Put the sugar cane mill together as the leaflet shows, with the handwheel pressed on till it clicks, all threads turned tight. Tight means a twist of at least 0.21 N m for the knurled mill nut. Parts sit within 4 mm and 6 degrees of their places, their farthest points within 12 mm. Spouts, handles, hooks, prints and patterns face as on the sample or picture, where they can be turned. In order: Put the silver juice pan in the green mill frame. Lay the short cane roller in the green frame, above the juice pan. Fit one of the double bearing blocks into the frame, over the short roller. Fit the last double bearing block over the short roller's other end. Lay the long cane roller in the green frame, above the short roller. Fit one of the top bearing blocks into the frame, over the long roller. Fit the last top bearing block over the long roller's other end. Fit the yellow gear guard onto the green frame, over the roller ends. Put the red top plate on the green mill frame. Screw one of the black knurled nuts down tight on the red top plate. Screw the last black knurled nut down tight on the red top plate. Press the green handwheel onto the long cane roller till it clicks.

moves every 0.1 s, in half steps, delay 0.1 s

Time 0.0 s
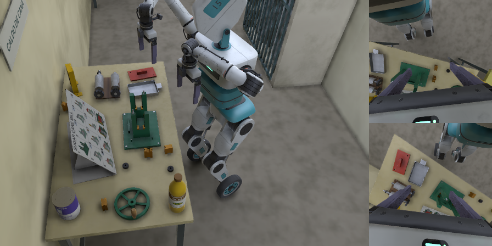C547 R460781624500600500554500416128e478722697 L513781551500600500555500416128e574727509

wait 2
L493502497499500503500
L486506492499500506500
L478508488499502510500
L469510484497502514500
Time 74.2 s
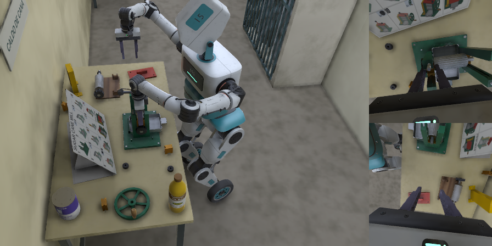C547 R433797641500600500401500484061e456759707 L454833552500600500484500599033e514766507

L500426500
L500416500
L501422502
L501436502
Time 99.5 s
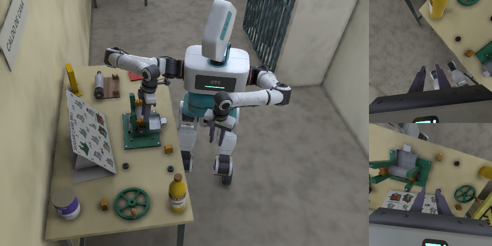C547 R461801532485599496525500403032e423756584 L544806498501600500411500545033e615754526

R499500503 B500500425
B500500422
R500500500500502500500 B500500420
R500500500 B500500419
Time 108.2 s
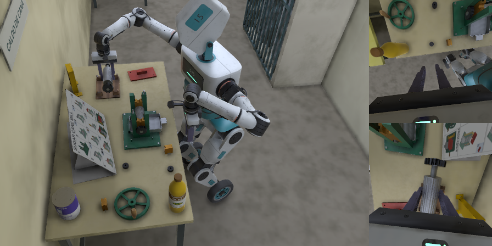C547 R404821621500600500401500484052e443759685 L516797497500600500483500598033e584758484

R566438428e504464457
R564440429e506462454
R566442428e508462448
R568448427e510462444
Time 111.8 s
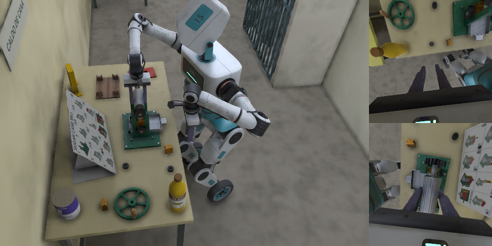C547 R451815569500600500401500484052e447744644 L516797497500600500483500598033e584758484

R503546501e492514498
R502546499e491516496
R502538499e492514495
R501526502e496510498
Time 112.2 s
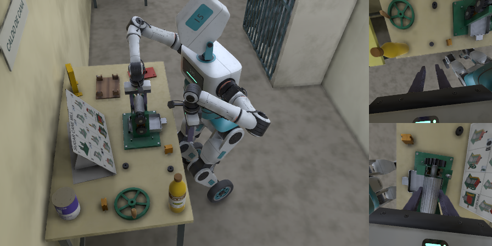C547 R451828568500600500401500484052e445748643 L516797497500600500483500599033e584758484

R501512502e497506499
R501504502e498502501
R500498500498500501500e501498502
Re501498502
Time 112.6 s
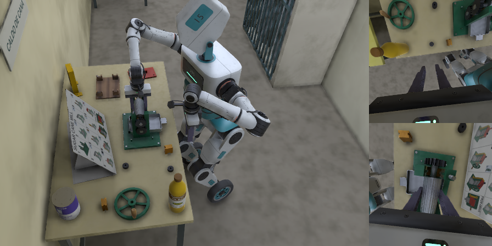C547 R451832569500600500401500484052e444750642 L516797497500600500483500598033e584758484

hold
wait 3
R502502499500500500510
R502502499500500500509
hold
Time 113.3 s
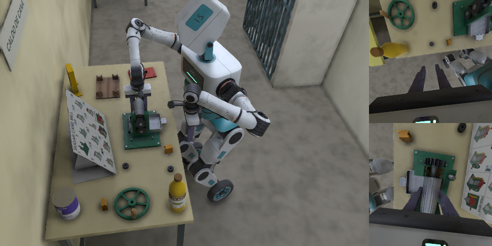C547 R451832569500600500401500484052e444750642 L516797497500600500483500599033e584758484

hold
hold
hold
hold
hold
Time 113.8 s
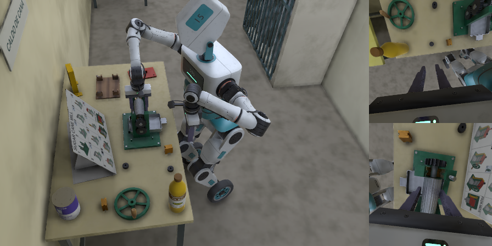C547 R452832568500600500401500484062e444751642 L516797497500600500483500598033e584758484

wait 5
R498500501
hold
hold
hold
R500490500 L497492502
R500476500 L493488507500500500515
R500454500 L483508522500498500500
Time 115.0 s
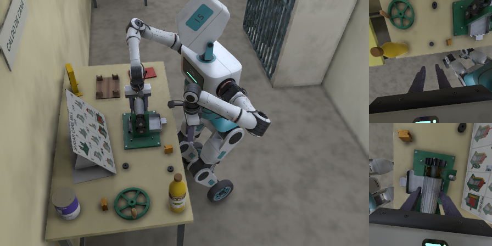C547 R451832569500600500401500484061e444750642 L516797497500600500483500599033e584758484

R500436500 L473538536500496500500
R498424501e517468508 L465562546500494500500
R497418507e517466513 L459572552500494500500
R494424528500500500500e512472530 L457574555500494500500
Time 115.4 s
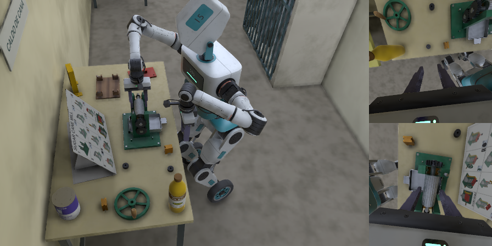C547 R451819569500600500401500484061e446745644 L510803504500600500480500598048e580757484

R487436551e505480553 L456576558501494502500
R480456577e497490575 L456576558501496502500
R476474593e495500590 L455576556501496502500
R473484600e498506595 L456578554501494502500
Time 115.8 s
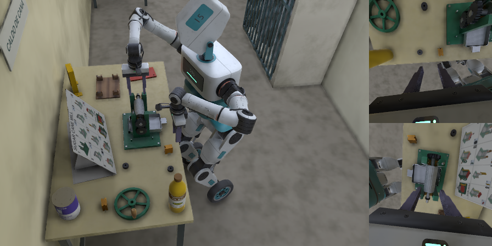C547 R449805579500600499401500484061e448741655 L501820517501600500476500597048e568755484

R471484601 L461578551501494502500
R473484600 L471574537
R473484600 L483566522500498500500e462514503
R473482600 L492548510e479508501
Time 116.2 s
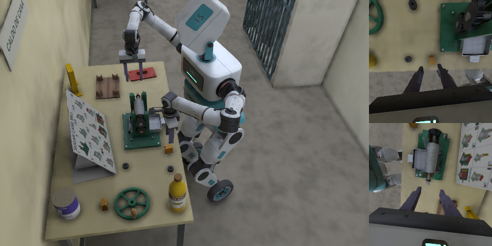C547 R443801601500600499401500484061e448744676 L493837527501600500473500596048e554757485

R474482601 L498530504
R476484600 L500514500
R473484597
R476486586e522526554
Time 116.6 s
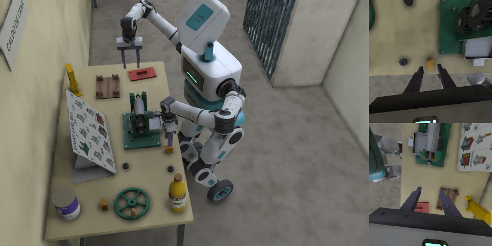C547 R437797623500600499401500484061e451751695 L492845529501600500472500596048e550759486

R481490571
R487502543
R494512520
R497510507
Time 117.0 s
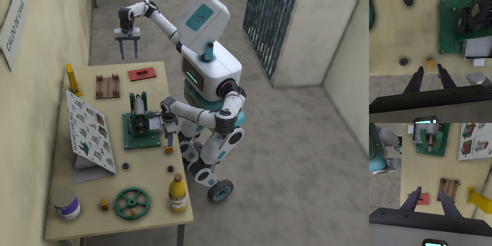C547 R433796638500600499401500484061e455757705 L492845528501600500472500596048e551759486

hold
R500500500
hold
L500502500
L500508500
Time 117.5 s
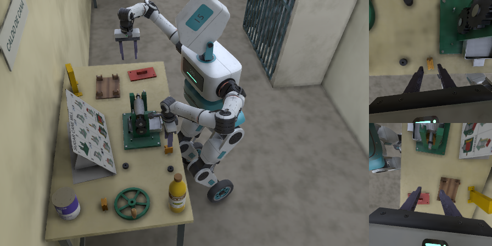C547 R433797640500600500401500484061e455758706 L492845528501600500472500596048e551759486

L500518500
L500528500
L499536498
L499538498
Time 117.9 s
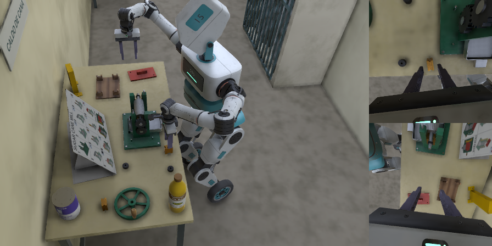C547 R433797639500600500401500484061e455758706 L492849528501600500472500596048e550760485

L500534500
L500528500
L500520500
L500510500
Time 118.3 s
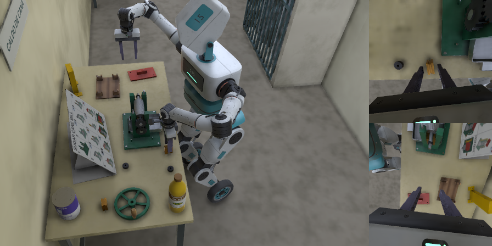C547 R433797639500600500401500484061e455758706 L492856528501600500472500596048e548764485

hold
hold
L500500500501500502495
hold
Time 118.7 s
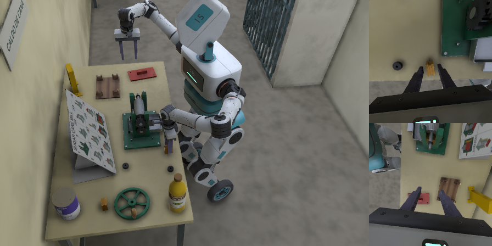C547 R433797639500600500401500484061e455758706 L492857528500600500472500596048e547764485

hold
hold
L500500500500500500495
hold
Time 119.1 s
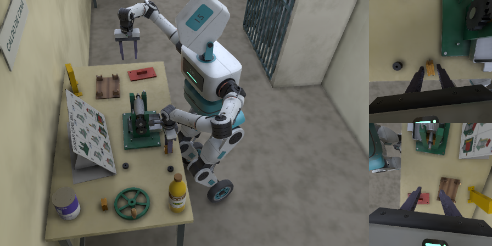C547 R433797639500600500401500484061e455758706 L492857528500600500472500596038e548765485

L500500500500500500495
hold
L500500500500500500495
hold
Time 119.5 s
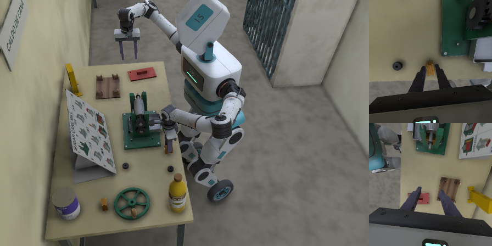C547 R433797639500600500401500484061e455758706 L492857528500600500472500596028e548765485

L500500500500500500495
hold
L500500500500500500495
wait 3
L500490500
L500476500e503482505
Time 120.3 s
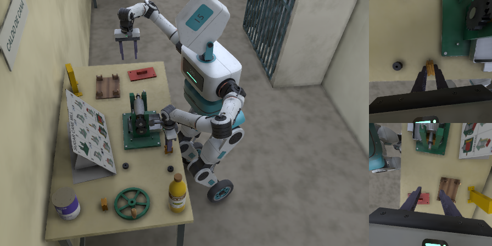C547 R433797639500600500401500484061e455758706 L492857528500600500472500596024e548765485

R500500500 L497454502
L495434503
L490422506
L483418511499502498500
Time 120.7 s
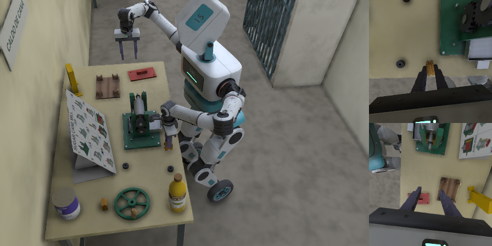C547 R433797639500600500401500484061e455758706 L491849529500600500472499596024e550760485

L475414516497504499500
L464410522498504501500
L456412528501504502500e471460532
L449418532500504500500e461460539
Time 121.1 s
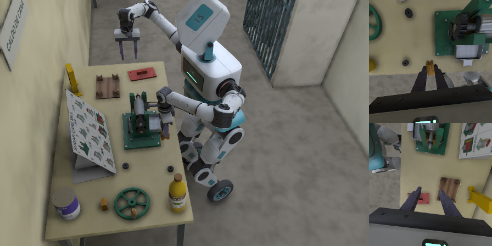C547 R433797639500600500401500484061e455758706 L486830532500600499474501597024e547753490

L444420535500504500500e454466543
L441424537500506500500e452470547
L437428539e448474552
L434434541499506503500e446478557
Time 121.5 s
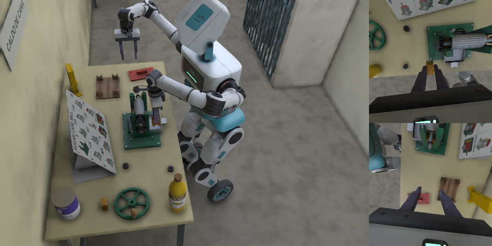C547 R433797639500600500401500484061e455758706 L474812540501600500478500597024e537745499

L432440543499506503500e445482563
L434448541500506500500e446488565
L445466532
L460486523499504503500
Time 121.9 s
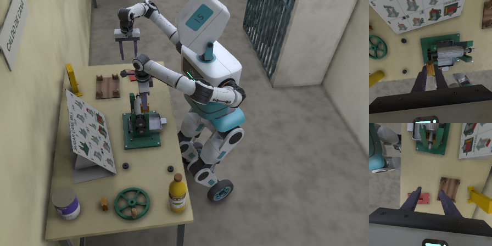C547 R433797639500600500401500484061e455758706 L460799549501600500482500598024e525741513

L479502511
L493510504
L500512500
L501510497
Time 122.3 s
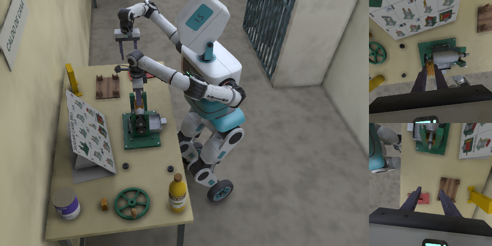C547 R433797639500600500401500484061e455758706 L454799552500600500484500599024e520742518

hold
hold
hold
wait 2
L499506503
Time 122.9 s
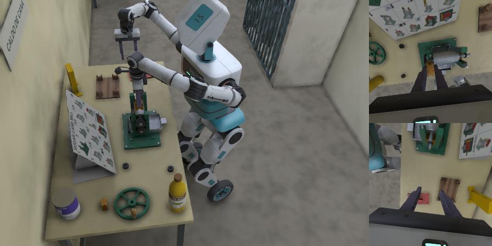C547 R433797639500600500401500484061e455758706 L454801552500600500484500599024e520742517

L499516503501500497500
L499530503
L500540500
L502534499
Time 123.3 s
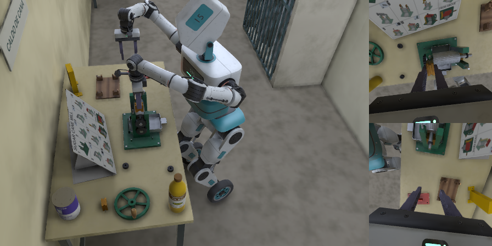C547 R433797639500600500401500484061e455758706 L454806552501600500484500599024e519744517

L500520500
L500512500
L501510502
L500508500
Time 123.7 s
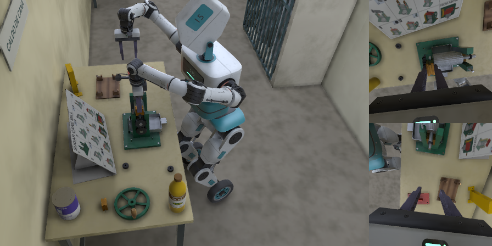C547 R433797639500600500401500484061e455758706 L454811552501600500484500599024e519746515

L500508500
hold
hold
hold
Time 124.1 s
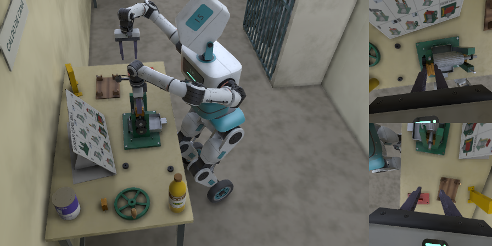C547 R433797639500600500401500484061e455758706 L454813552501600500484500599024e518747515

hold
L500504500
L500512500
L500524500
L500532500
L500528500
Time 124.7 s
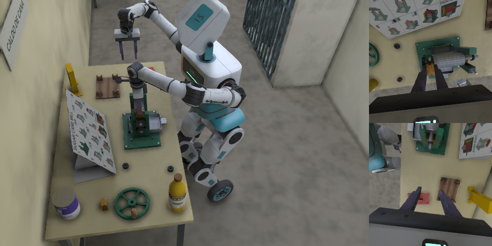C547 R433797639500600500401500484061e455758706 L454816552501600500484500599024e518748514

L500518500
L500512500
L500508500
hold
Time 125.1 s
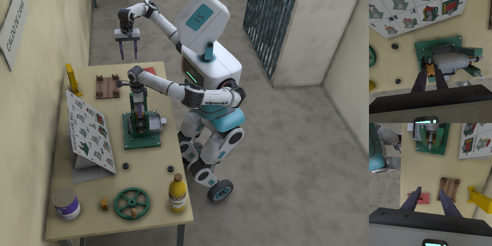C547 R433797639500600500401500484061e455758706 L454821552501600500484500599024e517750513

hold
L500502500500500500510
L500502500500500500509
hold
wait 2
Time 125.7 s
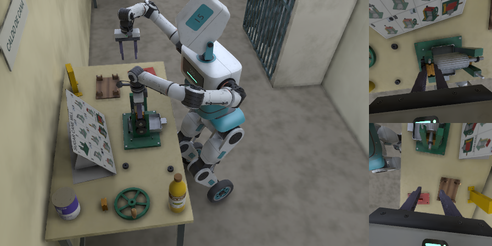C547 R433797639500600500401500484061e455758706 L454821552500600500484500599028e517750513

L500502500
hold
hold
L500490500
L501478502
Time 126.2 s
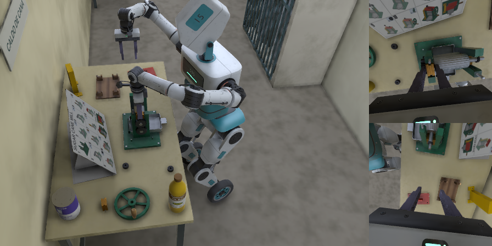C547 R433797639500600500401500484061e455758706 L454821552501600500484500599033e517750513

L501456502
L500440500
L500432500
L500436500e507472519
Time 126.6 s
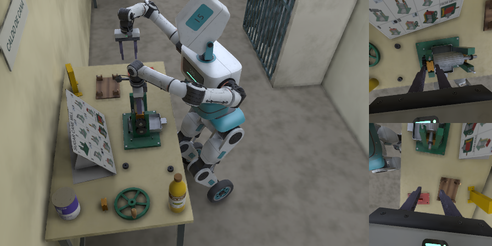C547 R433797639500600500401500484061e455758706 L454811552501600500484500599033e518747514

L500452500
L500472500
L500488500
hold
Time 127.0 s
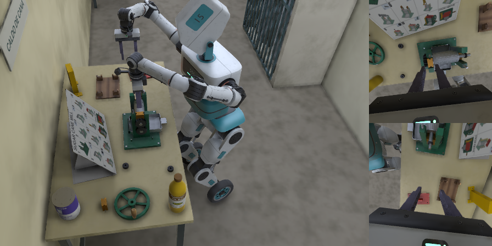C547 R433797639500600500401500484061e455758706 L454802552501600500484500599033e520743517

L500500500
hold
B500500499
B500500491
B500500476
B500500459
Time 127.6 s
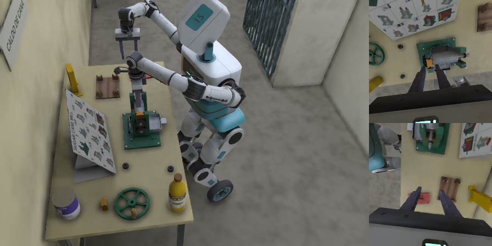C547 R433797641500600500401500486061e456758707 L453802554501600500486500599033e519743518

R500500504 L499500503 B500500446
L499500503 B500500437
B500500433
B500500435
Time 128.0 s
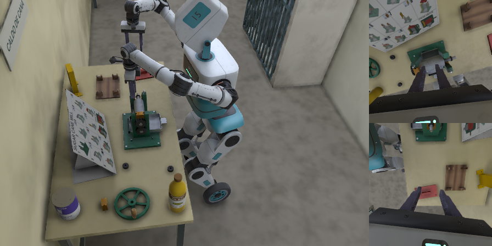C547 R440797662500600500400500503061e472758720 L444802572501600500503500600033e504743524

B500500442
B500500454
B500500469
R499500498 B500500485
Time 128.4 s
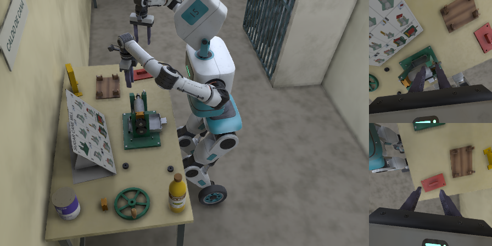C547 R449797680500600499402500519061e492758733 L439802591501600500519500598033e489743534

R498500497 L500500496 B507500497
B520500501
B530500501
B529500500
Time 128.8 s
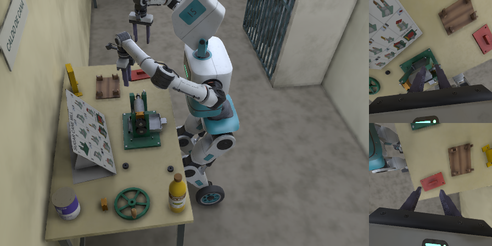C547 R445797680499600500402499520061e491758734 L434801591500600500520500598033e484743535

B516500500
B503500493
B498500478
L502498503 B498500461
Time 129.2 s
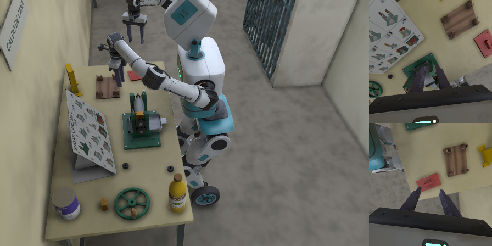C547 R440797680500600500402500522061e484758733 L427802591501600500522500598033e475743534

R498502504 B500500448
L499500503 B500500439
B500500435
L501500502 B500500436
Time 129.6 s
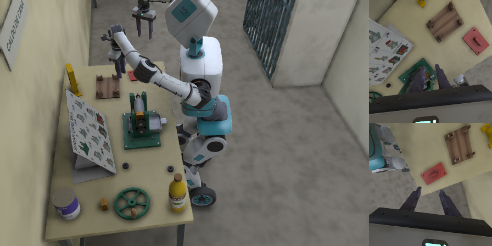C547 R452797696500600500407500538061e503758740 L425802611501600500537500593033e465743545

R502500499 B500500443
B500500456
B500500472
L498500497 B500500488
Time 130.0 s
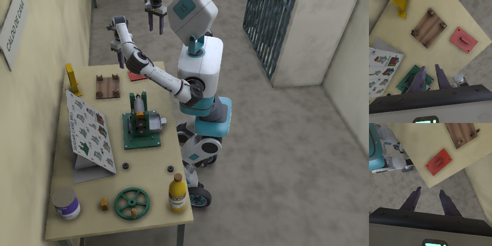C547 R467797709499600500414500552061e526758745 L427801629501600499552500586033e454743559

R496500498 L498500497
hold
hold
hold
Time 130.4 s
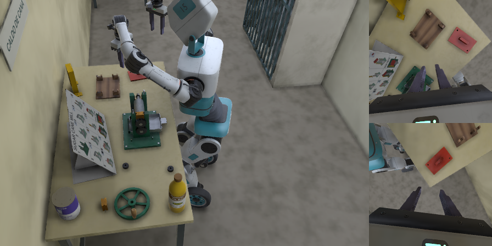C547 R468797709500600500415500552061e528758745 L427802630501600500552500585033e453743561

L501490497500498500500
L500482488500496500515
L500488462500486500500
L499502434500476500500
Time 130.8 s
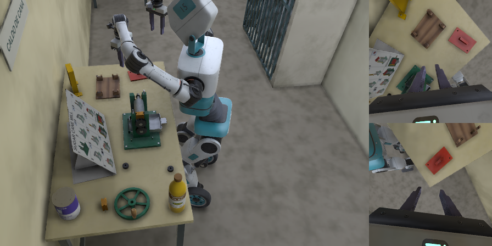C547 R468797710500600500415500552061e528758745 L427799628500600500550500587033e454742560

L497512412500468500500
L495518402500464500500
L496520399500464500500
L499522397499462498500
